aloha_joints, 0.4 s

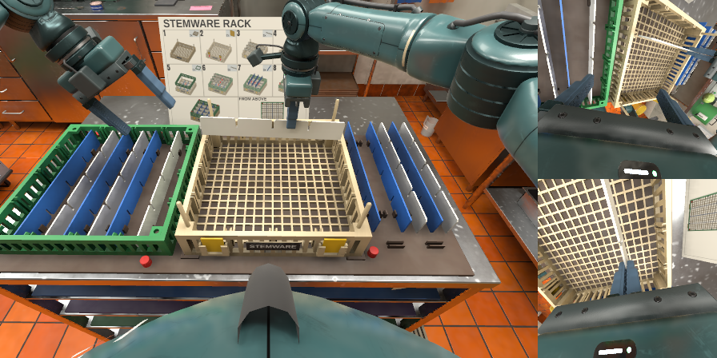R joints 95 5 -103 46 104 -83 -50, 603 -51 146, 0 4 -100, 100 -1 0, 2. L joints 106 51 -106 81 128 -74 24, 525 230 219, 0 -50 -86, 0 -86 50, 110. Torso joints 468. Base. Head 0 48. Camera 108 0 504, 67 0 -74, 0 -100 0
[1.850, 0.899, -1.851, 1.422, 2.226, -1.300, 0.419, 1.00, 1.662, 0.086, -1.795, 0.799, 1.821, -1.450, -0.876, 0.02, 0.468, 0.000, 0.000, 0.000, -0.001, 0.839]

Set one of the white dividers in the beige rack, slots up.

[1.849, 0.899, -1.852, 1.424, 2.225, -1.298, 0.419, 1.00, 1.655, 0.086, -1.837, 0.803, 1.846, -1.414, -0.879, 0.00, 0.469, 0.000, 0.000, 0.000, 0.000, 0.837]
